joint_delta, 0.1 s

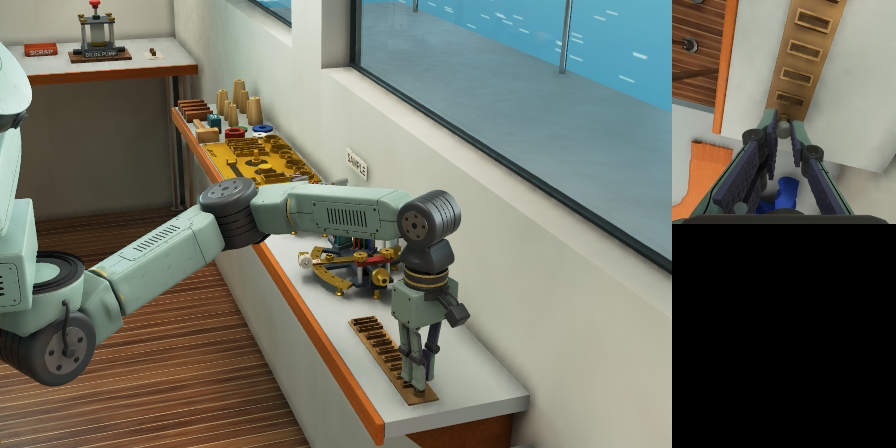R joints -36 104 80 88 76 101 16, 761 -85 45, 0 0 -100, 94 34 0, 13. Torso joints 586. Base. Camera 343 -1206 776, 23 89 -38, 97 -24 1

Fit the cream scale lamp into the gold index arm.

R501505496495496505501495 B500500500
